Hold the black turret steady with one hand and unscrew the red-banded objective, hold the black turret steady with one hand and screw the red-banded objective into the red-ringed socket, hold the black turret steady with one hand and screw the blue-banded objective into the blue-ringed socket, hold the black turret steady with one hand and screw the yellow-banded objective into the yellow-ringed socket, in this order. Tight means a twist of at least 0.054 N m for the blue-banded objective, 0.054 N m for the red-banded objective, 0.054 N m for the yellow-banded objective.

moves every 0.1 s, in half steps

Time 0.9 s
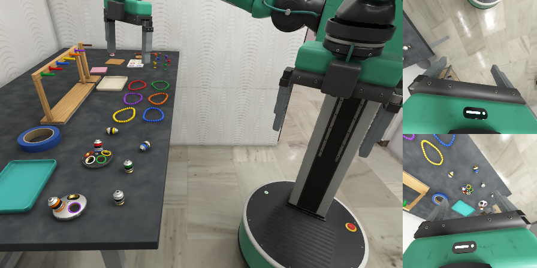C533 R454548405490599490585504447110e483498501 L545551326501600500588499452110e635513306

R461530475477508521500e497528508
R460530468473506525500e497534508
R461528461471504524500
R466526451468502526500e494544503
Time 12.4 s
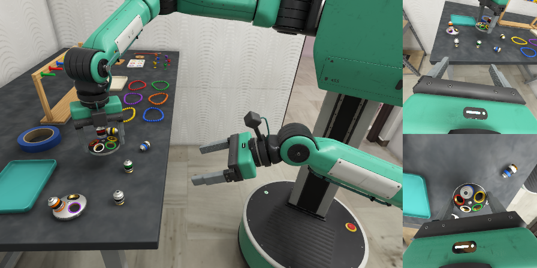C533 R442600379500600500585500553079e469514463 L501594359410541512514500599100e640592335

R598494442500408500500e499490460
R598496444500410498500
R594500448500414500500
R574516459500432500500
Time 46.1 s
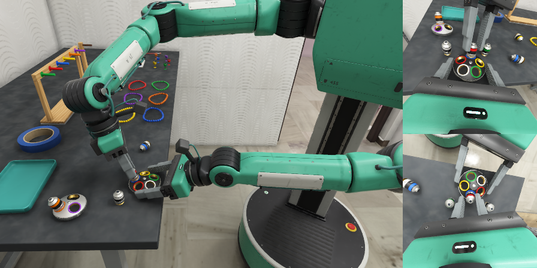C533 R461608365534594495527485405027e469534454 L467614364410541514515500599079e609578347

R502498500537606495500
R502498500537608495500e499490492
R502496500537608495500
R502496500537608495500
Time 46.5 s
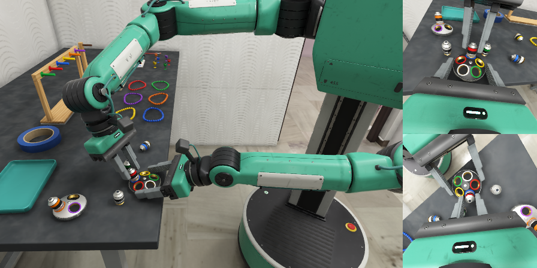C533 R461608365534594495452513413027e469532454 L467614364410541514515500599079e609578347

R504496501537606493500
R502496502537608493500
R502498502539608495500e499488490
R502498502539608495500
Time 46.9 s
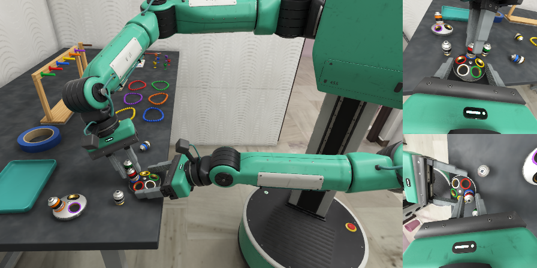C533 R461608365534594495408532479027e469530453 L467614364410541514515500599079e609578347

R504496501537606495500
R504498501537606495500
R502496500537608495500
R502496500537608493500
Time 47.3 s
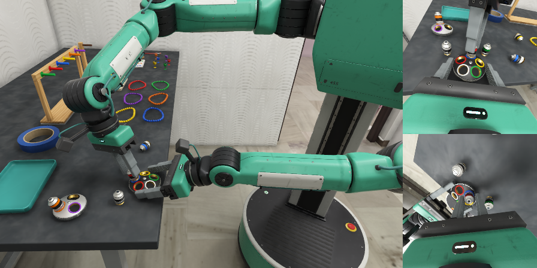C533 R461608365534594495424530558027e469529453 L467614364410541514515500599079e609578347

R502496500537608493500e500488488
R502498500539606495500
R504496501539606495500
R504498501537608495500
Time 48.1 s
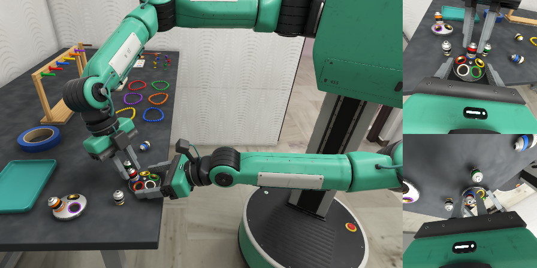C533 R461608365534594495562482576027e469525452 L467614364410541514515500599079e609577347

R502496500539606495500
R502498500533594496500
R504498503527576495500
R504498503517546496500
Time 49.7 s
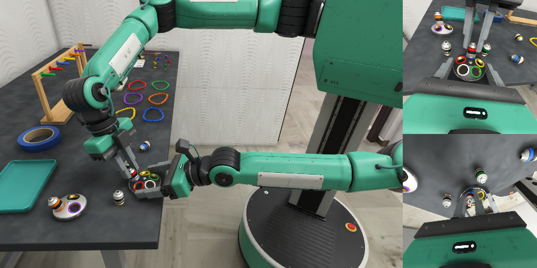C533 R461608365534594494531494595021e469526452 L467614364410540514515500599079e609577347

R504498503463392507500
R504498503463392507500
R504498503463392507500
R502498502463392507500
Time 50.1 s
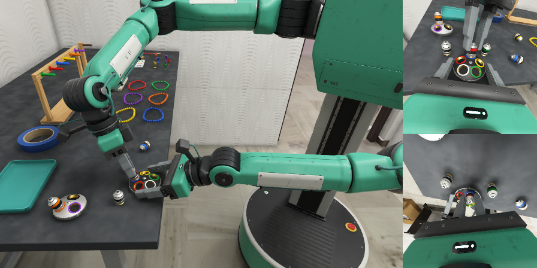C533 R461608365534594494455522587021e469527453 L467614364410541514515500599079e609578347

R502500502465392507500e501508492
R502500502465392507500
R502500502465392507500
R502500502463392507500
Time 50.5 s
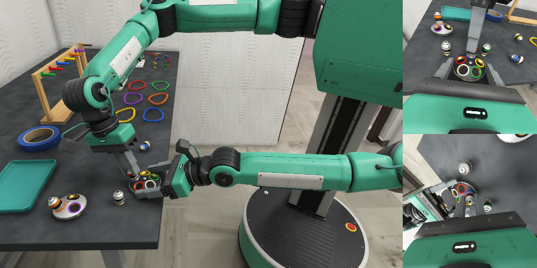C533 R461608365534594495412534532021e469529453 L467614364410541514515500599079e609578347

R502500502463394507500
R501500504463394507500e501506496
R501500504462392509500
R500500502462392509500
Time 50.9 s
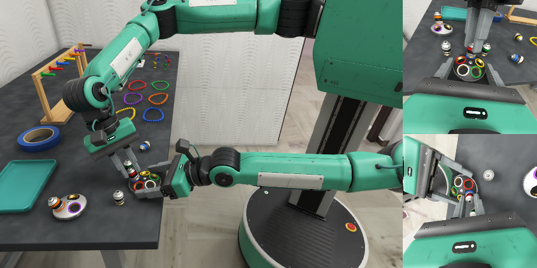C533 R461608365534594495422525442021e469531453 L467614364410541514516500599079e609577347

R500500502463392507500
R500500502463394507500
R500502502463394507500e501506494
R500502502462394509500
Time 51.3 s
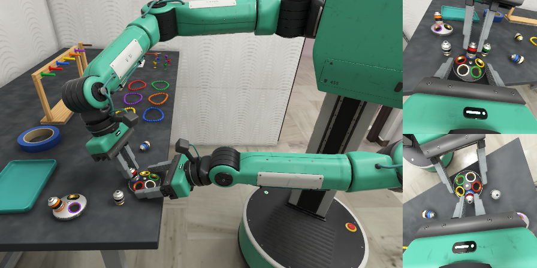C533 R461608365535594495486500401021e469533454 L467614364410541514515500599079e609577347

R500502502462392509500
R502502502463394507500
R502502502467406506500
R502500502473424507500
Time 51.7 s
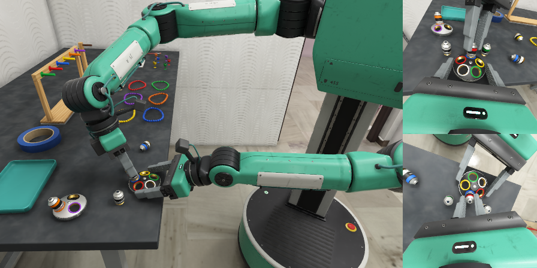C533 R461608365534594495554476419021e469534454 L467614364410541514515500599079e609577347

R500498502483454504500
R500496502
R500494502e499494492
hold
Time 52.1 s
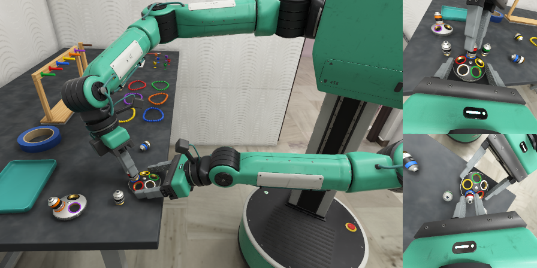C533 R461607365535594495565472429021e469534454 L467614364410541514515500599079e609577347

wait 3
R500496500
R500494502
R498492502
R498488502
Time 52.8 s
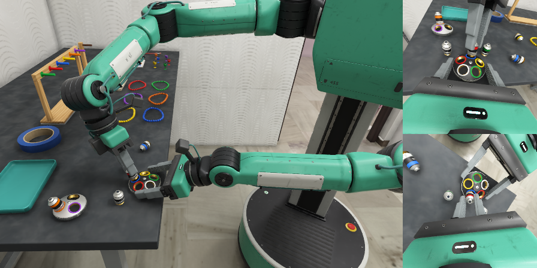C533 R460607365534594495565473429021e469534454 L467614364410541514515500599079e609577347

R500488500
R500490500
R502492500
hold
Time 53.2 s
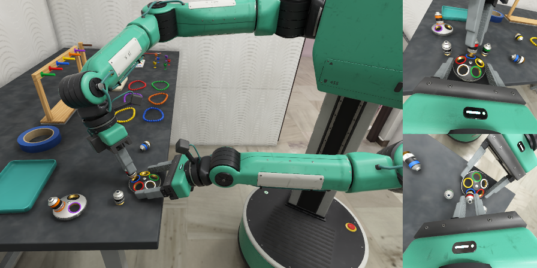C533 R460605365534594495564473429021e469533454 L467614364410541514515500599079e609578347

hold
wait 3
R502492500504500503500
R503488496507502505500
R508488483519504511500
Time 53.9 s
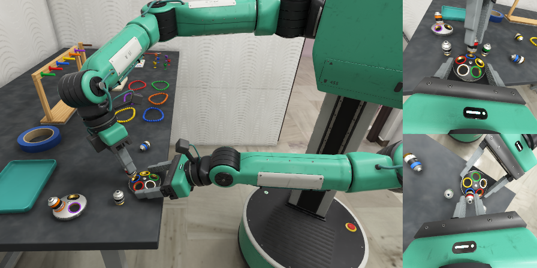C533 R460604364532595498564477427021e469533453 L467614364410541514515500599079e609578347

R514488472530508514500
R519488466538510519500
R521488466538510521500
R520492472534508521500
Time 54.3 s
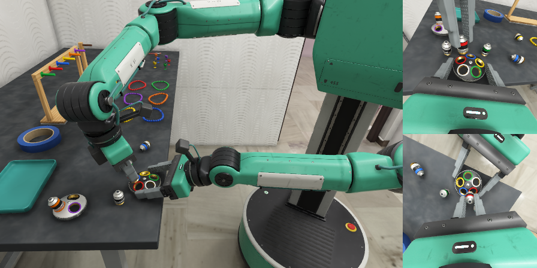C533 R463603357520596522560506420021e471531437 L467614364410541514515500599079e609578347

R515498480528506518500
R511504491517504510500
R506508501
R503504504
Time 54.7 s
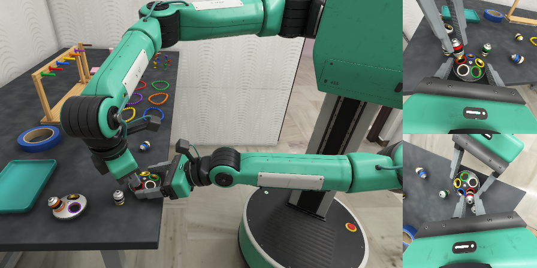C533 R465604356514594531558518420021e473531428 L467614364410541514515500599079e609578347

hold
hold
hold
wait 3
R504502503
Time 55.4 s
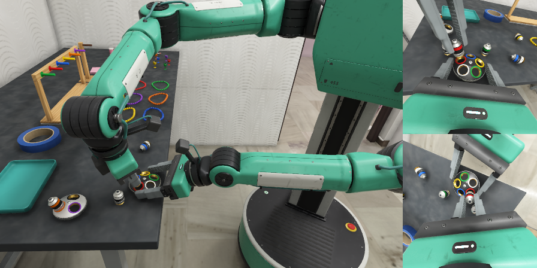C533 R465604356515594531558517420021e473531428 L467614364410541514515500599079e609578347

R504506503498500502500
R503510504
R505510505
R505508505500500502500
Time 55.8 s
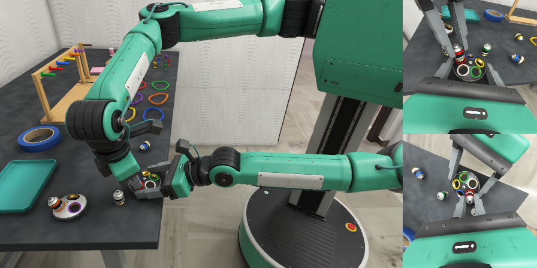C533 R465607356514594530558517420021e473532429 L467614364410541514515500599079e609578347

R504506503
R504502503
R502500502
hold
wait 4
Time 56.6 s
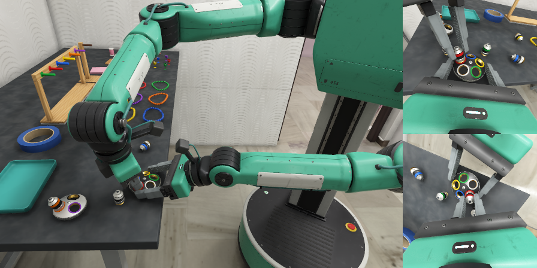C533 R465608357514594530558517420021e473532429 L467614364410541514515500599079e609578347

R502500502500504502506
R502500502501514506500
R502500502508550517500
R502500502512586528500e502494486
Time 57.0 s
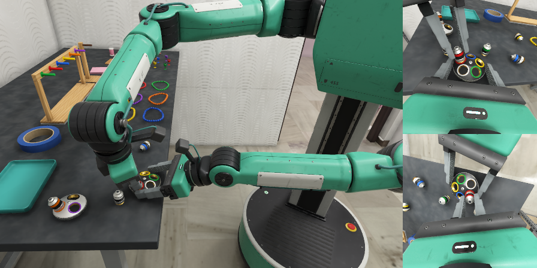C533 R465608357513594530535524409021e473532429 L467614364410541514515500599079e609577347

R502500502516604534500
R502500502517608537500
R502500502517608537500
R502500502515608536500
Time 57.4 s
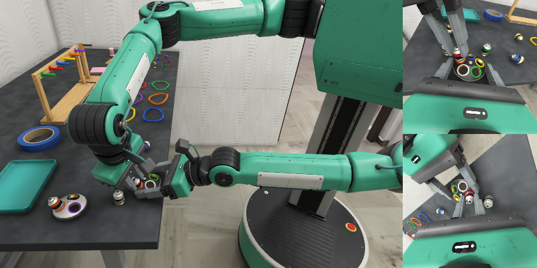C533 R465608357513594532456534417021e473531428 L467614364410541514515500599079e609578347

R502500502515608536500
R502500502515608536500
R502500502515608536500e503494492
R504500503515608536500 Le498500502
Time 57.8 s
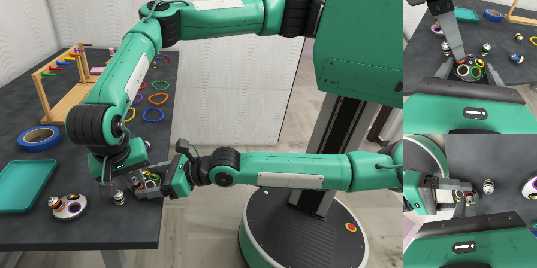C533 R465608357514593533408525470021e473530427 L467614364410541514516500599079e609577347

R504498503517608537500
R504498503518608535500
R504498503516608534500e501494492
R504498503518608535500
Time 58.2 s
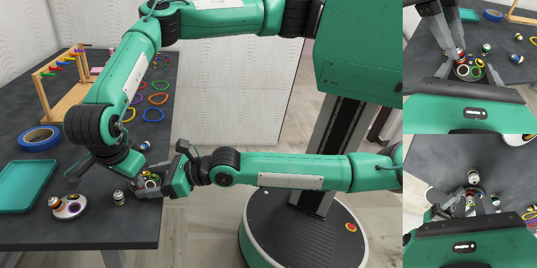C533 R465608357516593532417495555021e473529427 L467614364410541514516500599079e609578347

R504498503518608535500
R504498503518606535500
R504498501516606534500
R504498501515608536500
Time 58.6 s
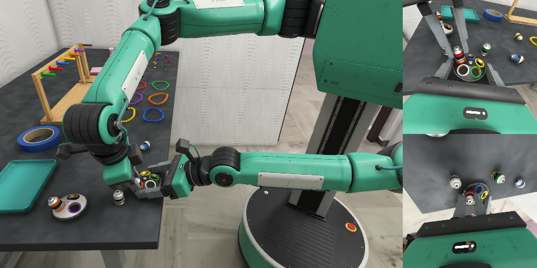C533 R465608357517594531483472594021e473528427 L467614364410541514516500599079e609578347

R504498501517608537500e503492496
R504498503518608535500
R504498503516608534500
R504498503516606534500
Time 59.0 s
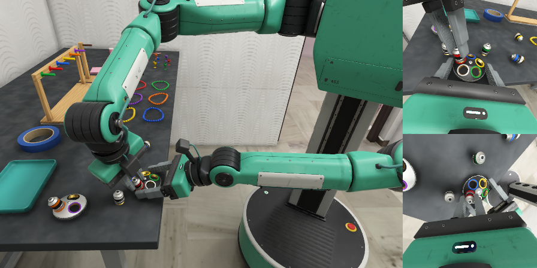C533 R465608357516594530561467572021e473526428 L467614364410541514515500599079e609577347

R504498501514594530500
R504498501511578524500e501492492
R504498501506546515500
hold
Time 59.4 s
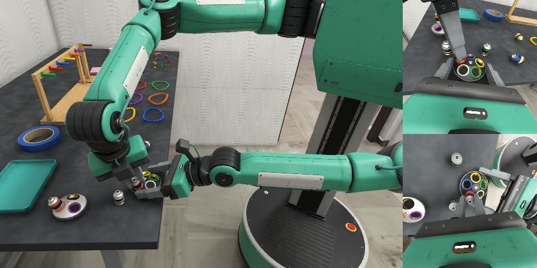C533 R465608357516594529590474534021e473525427 L467614364410541514515500599079e609578347

hold
R502500500500500500500
hold
hold
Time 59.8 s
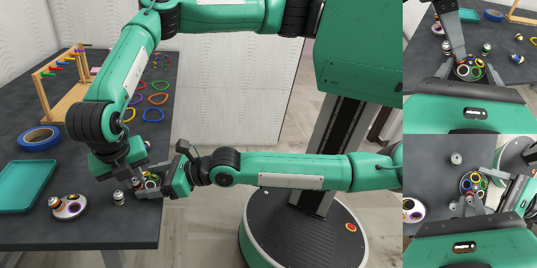C533 R465608357516594529590474534021e473525427 L467614364410541514515500599079e609578347

R504500503498496500510
R504498503497484496506
R502498500492450485500
R502496500487416474500
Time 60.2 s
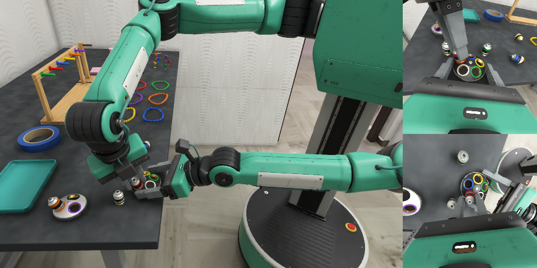C533 R465608357516594529577470556027e473525427 L467614364410541514515500599079e609578347

R504498501484398470500
R502498502482396469500
R502496500482396467500
R502496502482394467500
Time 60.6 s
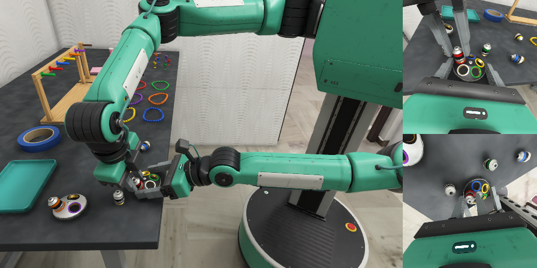C533 R465608357516594529509469595027e473527428 L467614364410541514515500599079e609578347

R504498501482394467500
R502498500482394469500e503502496
R502496500482396469500 Le498498502
R502496502484396468500
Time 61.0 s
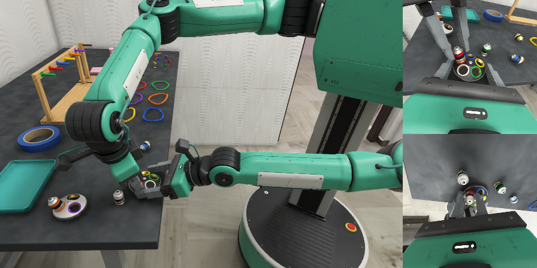C533 R465608357516594529435488575027e473528428 L467614364410541514515500599079e609577347

R504498503484394468500
R502496500482394467500
R504498501482394467500e503502496
R502498502482396467500
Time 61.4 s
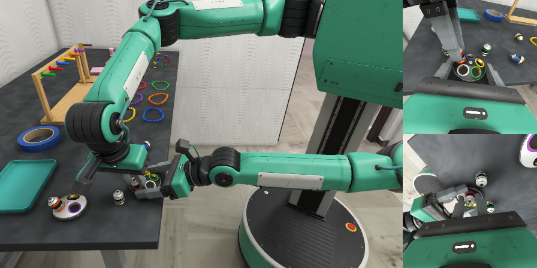C533 R465608357516594530401515508027e473530429 L467614364410541514515500599079e609578347

R502496500482396467500
R502498502482394469500
R502498500482394469500
R504498501484394468500
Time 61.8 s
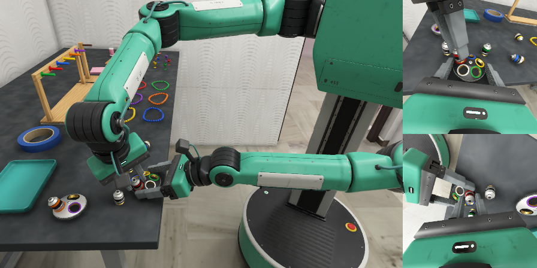C533 R465608357516594529430531436027e473531429 L467614364410541514515500599079e609578347

R504498501484394468500
R504496501482396467500
R502496502482396467500e501502494
R502498502484394468500
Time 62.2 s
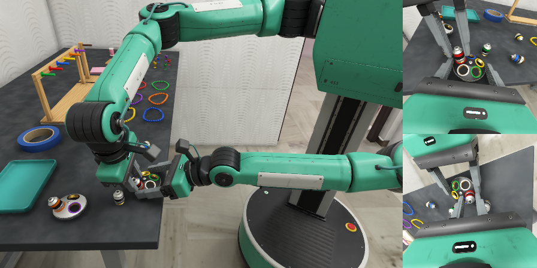C533 R465608357516594529502529404027e473532429 L467614364410541514515500599079e609578347

R502496500484394468500
R504496501484398470500
R504498501484408472500
R504498501487422476500
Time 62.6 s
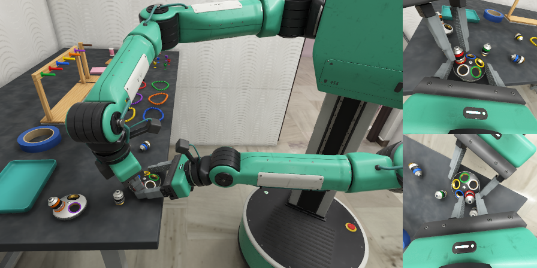C533 R465608357516594529563513424027e473533430 L467614364410541514515500599079e609578347

R502498500492454487500
R502498500497484496500
hold
R504496503
